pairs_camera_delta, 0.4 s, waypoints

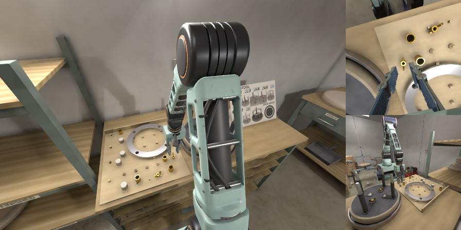R 4 197 737, -2 76 65, -94 20 -26, 35. Base. Camera 679, 0 -79 -61

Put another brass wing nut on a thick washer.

position x=-1 y=+31 z=+23 rotation rx=-0.1 ry=+0.3 rz=+0.3 | base forward=+0 left=+0 turn_left=+0.0
